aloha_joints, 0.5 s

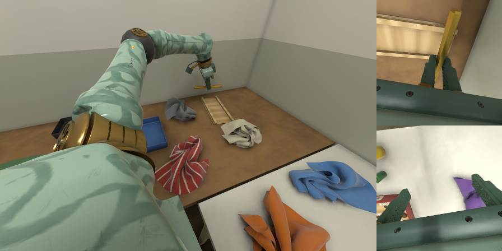R joints 123 94 -69 141 -120 148 173, 303 -361 181, 0 1 -100, 0 100 1, 110. L joints -32 116 33 63 137 -76 -11, 591 607 109, 30 4 -95, 32 94 14, 13. Torso joints 176. Base. Head 62 42. Camera 183 74 414, 35 66 -67, 88 -47 0
[-0.553, 2.028, 0.572, 1.094, 2.384, -1.328, -0.186, 0.12, 2.140, 1.633, -1.207, 2.460, -2.102, 2.586, 3.022, 1.00, 0.176, 0.000, 0.000, 0.000, 1.083, 0.734]

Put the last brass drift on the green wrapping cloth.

[0.017, 1.523, 0.511, 1.658, 2.131, -1.828, 0.083, 0.08, 2.142, 1.634, -1.212, 2.460, -2.102, 2.583, 3.023, 1.00, 0.176, 0.000, 0.000, 0.000, 1.081, 0.734]
